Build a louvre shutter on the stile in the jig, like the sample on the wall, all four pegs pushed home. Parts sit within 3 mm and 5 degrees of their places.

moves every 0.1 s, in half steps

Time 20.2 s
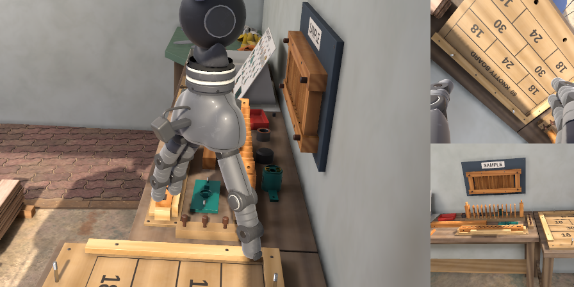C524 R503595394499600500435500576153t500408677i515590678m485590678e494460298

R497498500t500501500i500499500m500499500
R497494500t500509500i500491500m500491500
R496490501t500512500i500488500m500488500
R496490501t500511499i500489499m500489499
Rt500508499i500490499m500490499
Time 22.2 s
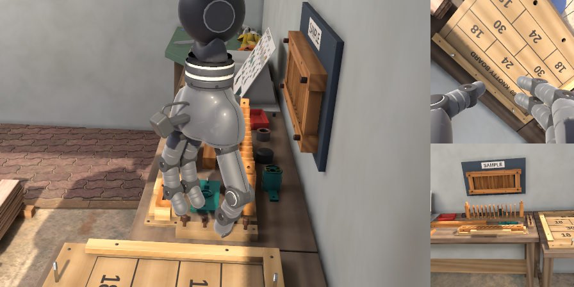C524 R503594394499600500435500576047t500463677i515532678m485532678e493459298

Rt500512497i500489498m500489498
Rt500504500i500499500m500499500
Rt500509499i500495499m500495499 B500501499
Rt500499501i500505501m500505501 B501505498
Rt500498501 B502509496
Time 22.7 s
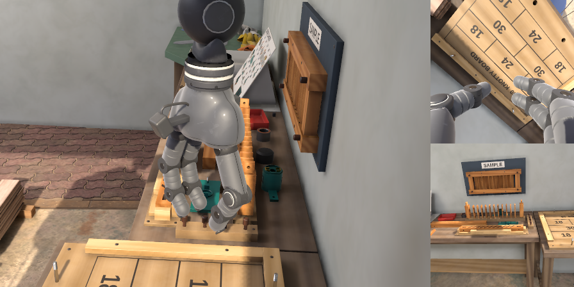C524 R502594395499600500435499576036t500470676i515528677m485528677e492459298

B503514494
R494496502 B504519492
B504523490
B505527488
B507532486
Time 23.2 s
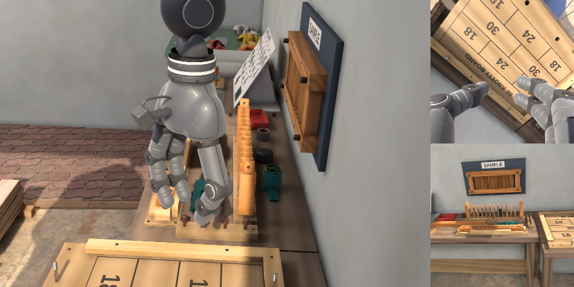C524 R496594399499600500438500578041t500467677i515531678m485531678e484459302

B508536484
B508540483
B509544481
B510548480
B511551478
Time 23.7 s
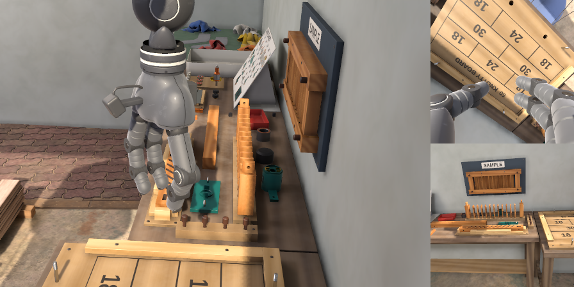C524 R486594409499600500444500583041t500467677i515531678m485531678e468459313

B511554476
B512558475
B513560474
B514563473
B514565472
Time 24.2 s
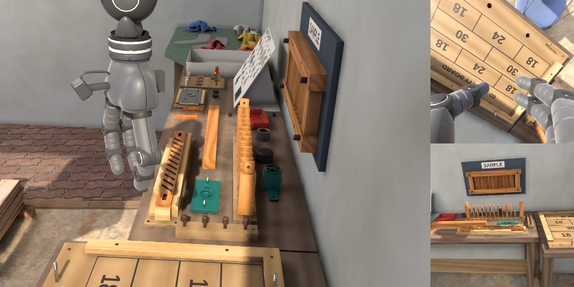C524 R473594423499600500452500588041t500467677i515531678m485531678e446459328

B515567471
B515569470
B515571469
B516571469
B516572468
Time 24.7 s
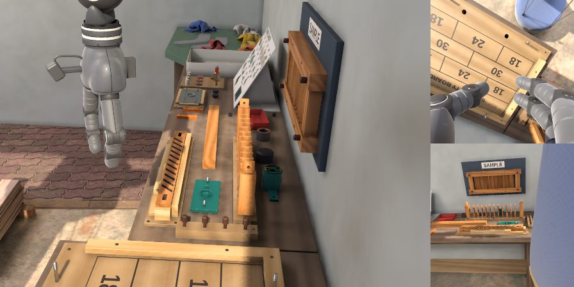C524 R460594441499600500463500593041t500467677i515531678m485531678e422459350

B516573468
B516574468
B516573468
B516573468
B516573469
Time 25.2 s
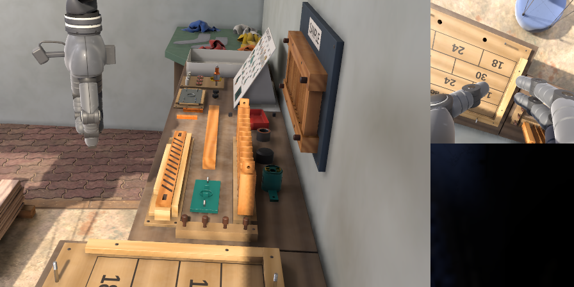C524 R448594461499600500474500597041t500467677i515531678m485531678e399459375

B516572469
B516570469
B516569470
B515568471
B514566471
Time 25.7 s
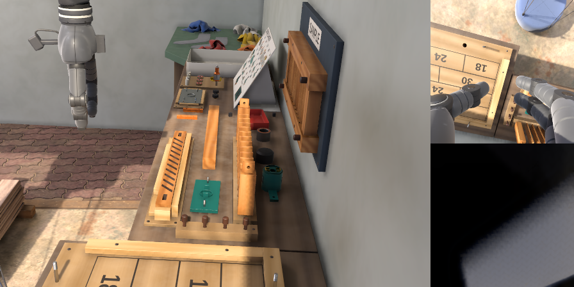C524 R440594482499600500485500599041t500467677i515531678m485531678e381459402

B513563472
B513560474
B513558475
B512555476
B511551478
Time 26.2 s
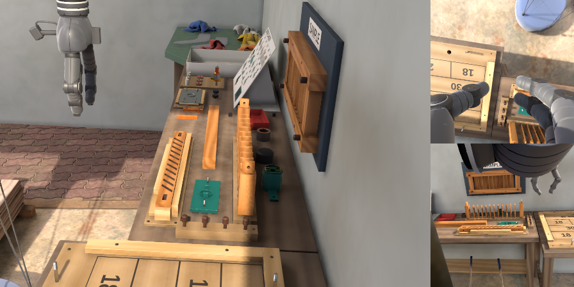C524 R434594500499600500495500600041t500467677i515531678m485531678e368459427

B510547479
B509545480
B508541482
B508537485
B507532486
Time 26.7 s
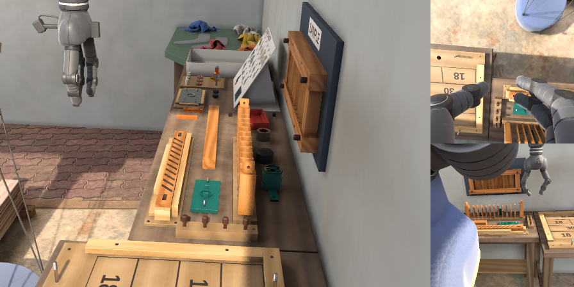C524 R431594513499600500502500600041t500467677i515531678m485531678e360459445

B506528488
B505524490
B504519492
B502514493
B502510495
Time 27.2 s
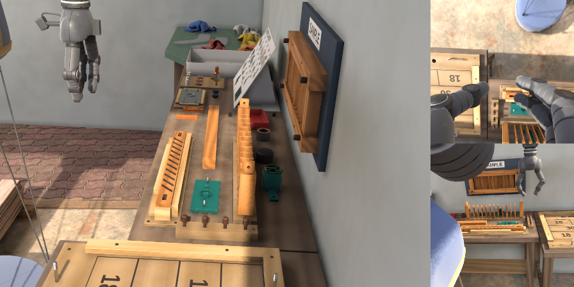C524 R430594519499600500505500600041t500467677i515531678m485531678e356459454

B501505498
hold
hold
hold
hold
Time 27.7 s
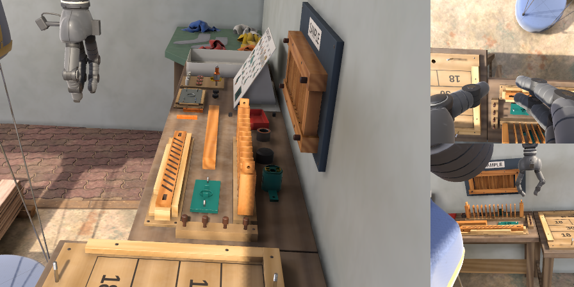C524 R430594519499600500505500600041t500467677i515531678m485531678e356459456

hold
hold
hold
R499496498
R499496496
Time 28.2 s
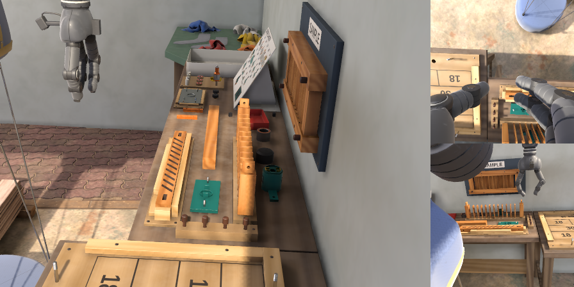C524 R430594519499600500505500600041t500467677i515531678m485531678e356459456

R499496496
R499494496502502499500
R501492494
R501492492
R501492489500502497500e485504492
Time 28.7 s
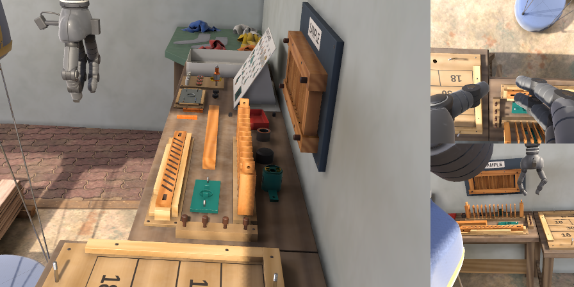C524 R431593516500600501506499600041t500467677i515531678m485531678e354460454

R501492489e480506488
R500492487503502497500e478510487
R500494484e477508485
R502492480503502497500
R502492480
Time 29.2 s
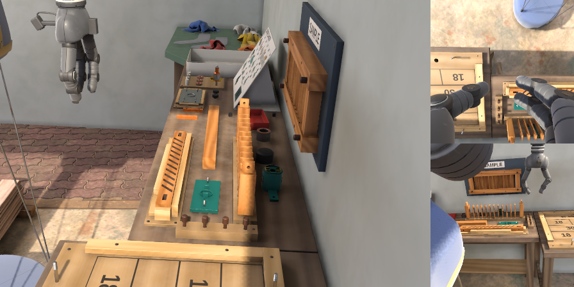C524 R432592511502600504508496600041t500467677i515531678m485531678e348461451

R502490480500502497500
R502490480502502496500e473510486
R501492479503502497500e472512485
R501492476503502497500e469512482
R501492476505504496500e469518482
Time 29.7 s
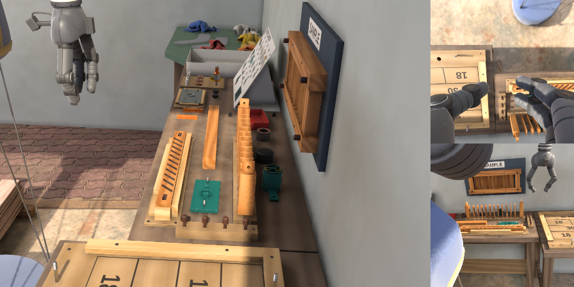C524 R433590505505600507510492599041t500467677i515531678m485531678e341464448

R500492474505504496500e469520482
R500492474503502497500e472520482
R501492473503502495500e469522482
R501494473503502495500e466524481
R500494472505502496500e469526482
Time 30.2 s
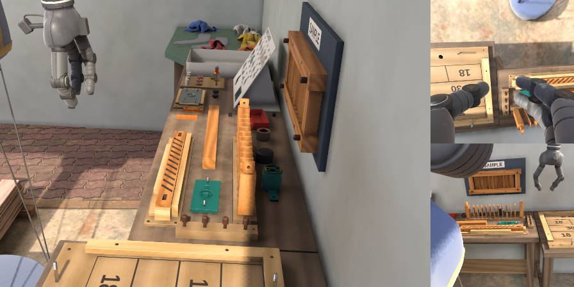C524 R433589497509599511512488599041t500467677i515531678m485531678e332468444

R498496473505502496500e468528480
R500496472506502495500e466528481
R500498472506502495500e466530481
R500498472506502495500e469534482
R501500473506502495500e469536482
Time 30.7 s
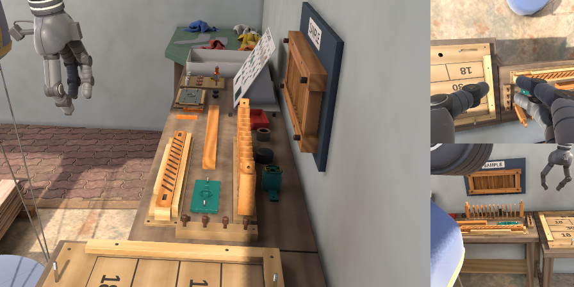C524 R434589489513597518513480597041t500467677i515531678m485531678e323475439

R501502473506500495500e468538480
R500502474508500494500e469540482
R501504476508500494500
R501506476508500494500
R502508477508500494500
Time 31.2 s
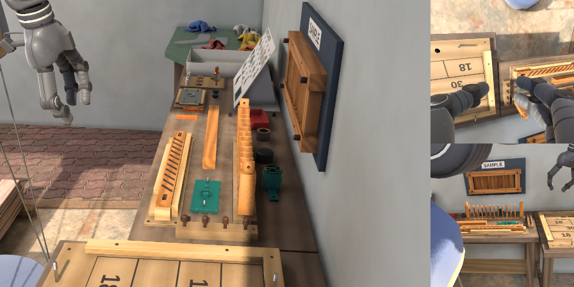C524 R435591481519595526511472595041t500467677i515531678m485531678e315486434

R503510479508500494500
R503512482508500494500
R504514483508498494500
R506514485508498494500
R508516485508498494500e491550489
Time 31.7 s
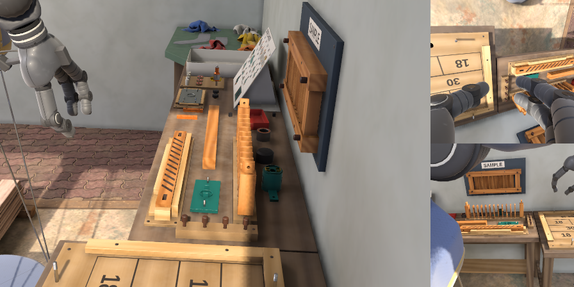C524 R437595476524591533508464593041t500467677i515531678m485531678e309498431

R510518487508498494500e490558488
R511520488508496494500e493560488
R512520493508496494500e493558488
R513522494508498494500e497560490
R516524494508496494500e504560492
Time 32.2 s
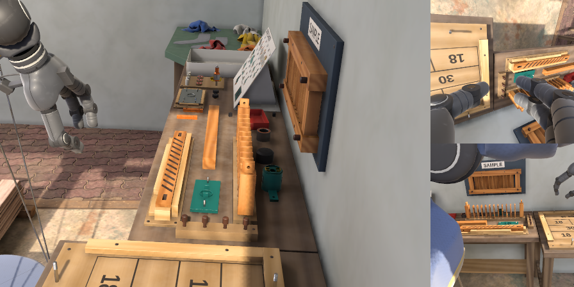C524 R441602473528586542503456590041t500467677i515531678m485531678e308513428

R519526497508496494500e508560494
R521528501508496494500e511564494
R523528502505496493500e516562497
R525528505505494493500
R526530509506494495500
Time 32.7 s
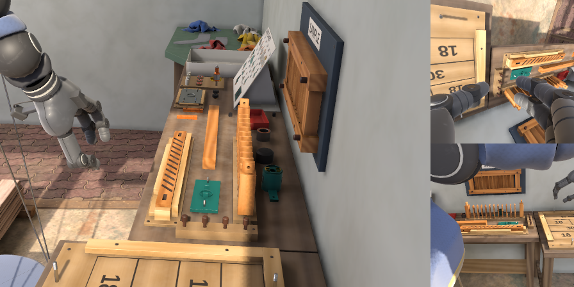C524 R448610474530582549496450586041t500467677i515531678m485531678e311529427

R528530515505494496500e531560500
R533530517503492495500
R538528523505492493500
R536530527505492496500e545558507
R536526527503490495500e546550508
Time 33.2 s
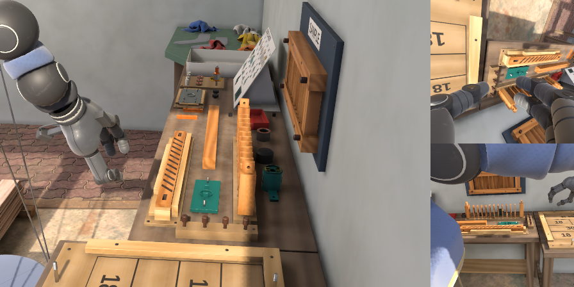C524 R458619479530578555487446583041t500467677i515531678m485531678e321544428

R541522534503490495500e550544510
R541522536503490495500e554544512
R543518539501488494500e557542515
R543516542501488494500e560536515
R546512545501488494500e564532517
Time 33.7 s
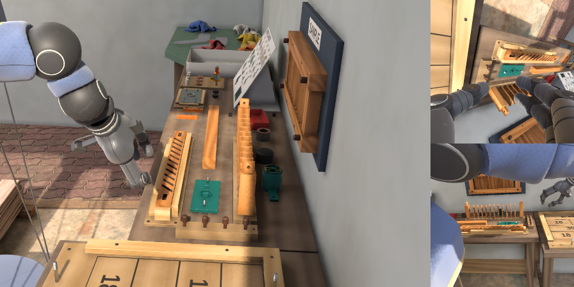C524 R470625489527575560475445580041t500467677i515531678m485531678e335555431

R544512547501486494500e563532520
R545510548501486494500e568526522
R545506551501486494500e568518522
R545502554498484494500e567514525
R542502554496484493500e567512525
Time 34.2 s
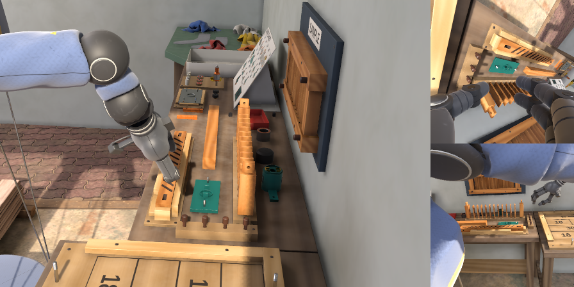C524 R483627502521574564461447575041t500467677i515531678m485531678e353561437

R542502554495484494500e567508527
R540500555495484494500e570502528
R539500556495482494500e568496529
R536500553495482494500e566492529
R532498551494482492500e563492528
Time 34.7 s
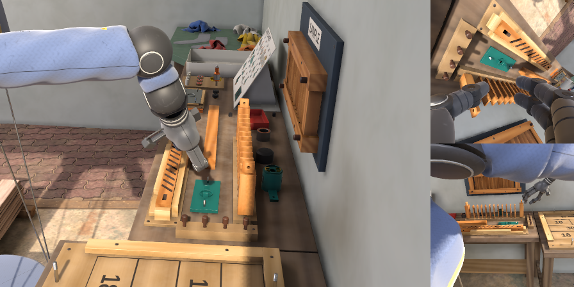C524 R494629516515575564446452569041t500467677i515531678m485531678e370561444

R531496550492482494500e564484530
R531494550492482494500e565480532
R530494548491480492500e561480533
R528494547491480492500e558476532
R527494545489480493500e558474535
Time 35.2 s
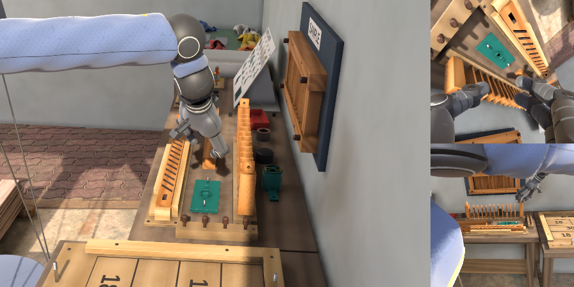C524 R503628529508579560431461561041t500467677i515531678m485531678e386555452

R525494542488480492500e558474535
R525492542488480492500e556472536
R522492542486480493500e555466538
R520494540486478493500e555466541
R520494540486478493500e553464542
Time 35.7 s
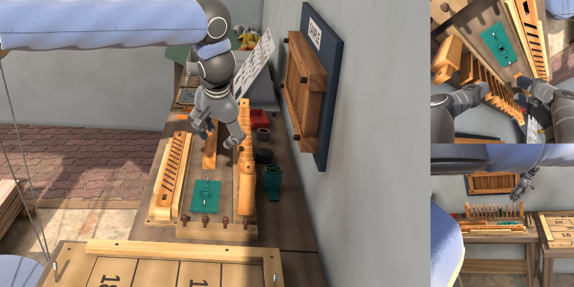C524 R509628539503585552417473549041t500467677i515531678m485531678e400546461

R519496539486478493500e551464543
R518496534485476492500e553464545
R517494533485476492500e547458544
R516494531484476493500e545460548
R515492524484476493500e544464547
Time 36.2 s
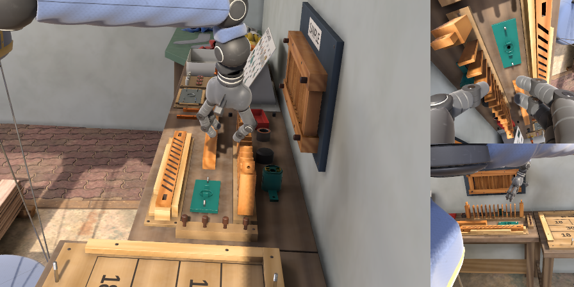C524 R515628547498591541406484531041t500467677i515531678m485531678e413535472

R515490521484478493500e541460544
R515488518484478493500e538458546
R514486514485478494500e537456547
R515486511485480494500e534460547
R516484507484480493500e532460548
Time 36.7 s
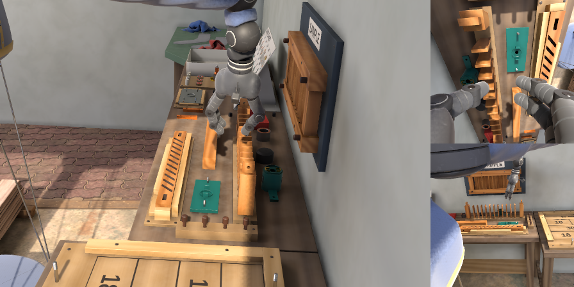C524 R519625550497596527401493513041t500467677i515531678m485531678e422523482

R517480504482480494500e529464544
R513480503483482496500e527464545
R514480501485484494500e523460543
R513482497483484496500e522466542
R512480495485484497500e523470543
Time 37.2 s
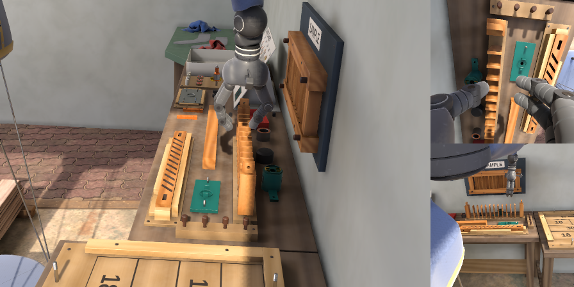C524 R524621549498599512400498497041t500467677i515531678m485531678e427512493

R512480493485486497500e520466543
R509486492485486497500e519472541
R509484490485488497500e518476540
R507488486483490498500e516480538
R506490485483490498500e515482537
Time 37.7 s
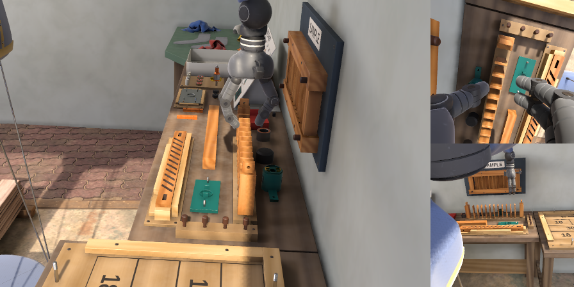C524 R527618545499600498401499486041t500467677i515531678m485531678e431503501

R503492487486492499500e515486534
R503494487487494500500e514490533
R501494486487494500500e514490533
R501496489487494500500e513494531
R500496487489496499500e512496527
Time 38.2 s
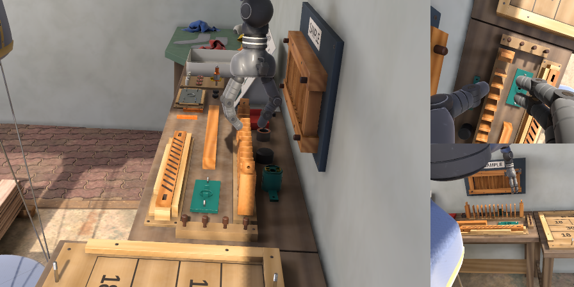C524 R528617540499599487402497480041t500467677i515531678m485531678e433498508

R499494490490496501500
R499494490493496501500
R499496493493498501500
R499496493494498499500
R499496496494498499500
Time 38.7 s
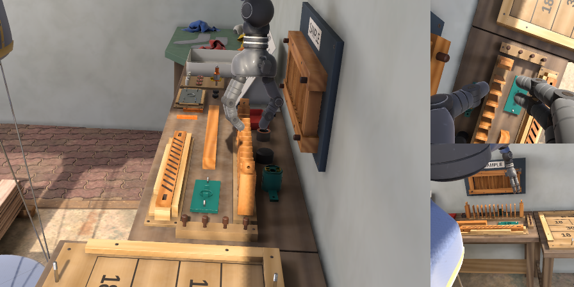C524 R529617537499598481403495477041t500467677i515531678m485531678e434496511

R497496497e508502516
R497496500497500500500
hold
hold
hold
R498512504
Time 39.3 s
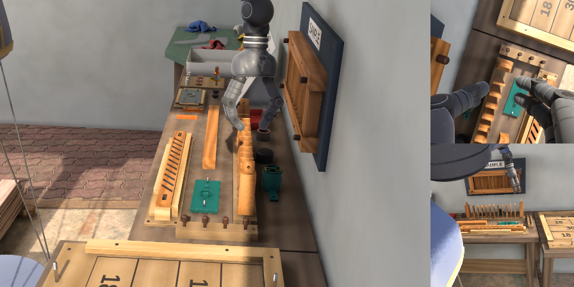C524 R529617536499598479403495477041t500467677i515531678m485531678e434495513

R498530507
R498556510
R499574511
R498580510
R498572507
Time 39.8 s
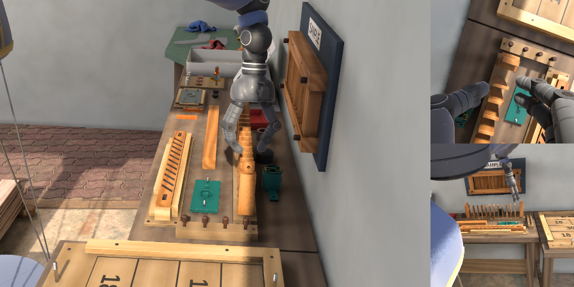C524 R529635538499598479403494477041t500467677i515531678m485531678e437505514

R497564505
R497554503
R497538503e511528517
R497526503500498500500e509524514
R498510504e507518512
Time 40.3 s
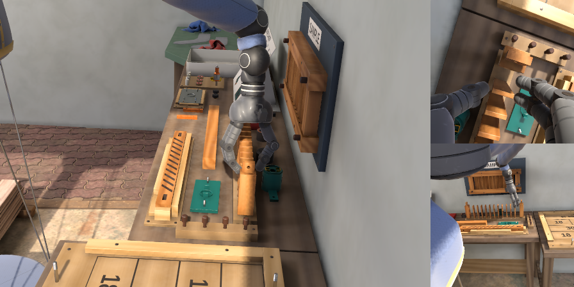C524 R529648539499598479403494477041t500467677i515531678m485531678e440513516

Re504516505
hold
hold
R497498500t500504500i500496500m500496500
R497498497t500507500i500494500m500494500
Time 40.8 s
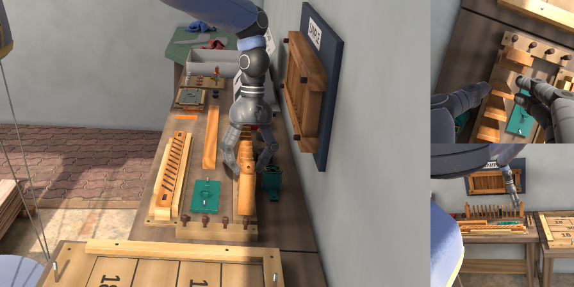C524 R529648538499598479403494477038t500469677i515529678m485529678e439514516

R497500500t500504499i500498499m500498499
R498500501t500503500i500498500m500498500
R497502503t500500501i500496500m500501500
Rt500499501i500496501
R497500503t500499500i500496500
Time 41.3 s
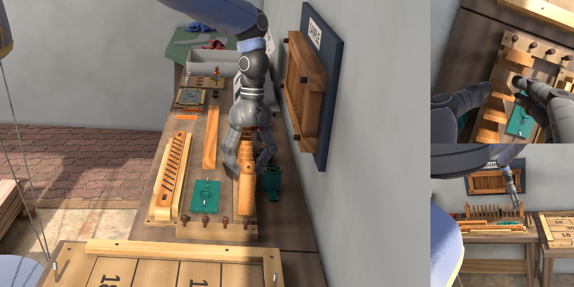C524 R529649538499598479403494477032t500472677i515524678m485528678e440515516

Rt500504499i500499500m500499500
Rt500509498i500497499m500495499
Rt500504500i500498500m500497500
R498494501t500502499
R498480501t500505498i500496499m500493498
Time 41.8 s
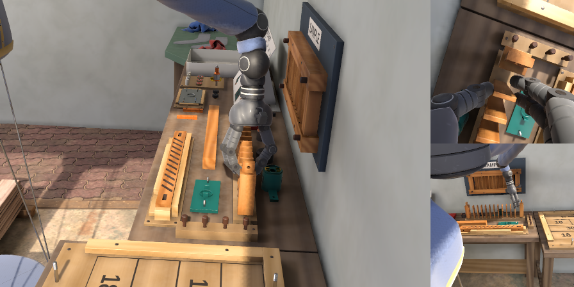C524 R529648538499598479403494477028t500475677i515521678m485528678e440515516

R497464503t500510496i500493497m500490497
R493440504
R481424503500502500500t500510497i500495499m500489497
R456432503500508500500e481458474
R430450506500512500500m500488497
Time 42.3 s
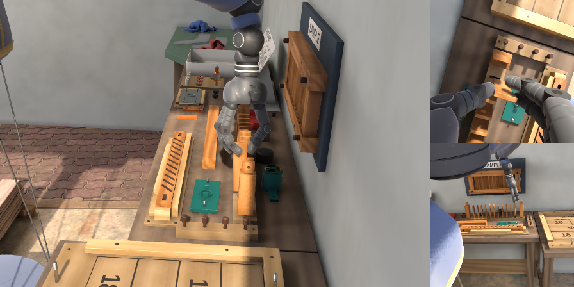C524 R523633538499598479402495480022t500477676i515514676m485528678e436504511

R419468521500516503500i500498500m500487497
R424480543500520503500t500509497
R442490574500524503500
R460498599501528504500e523510543
R468500612501530504500e532492572
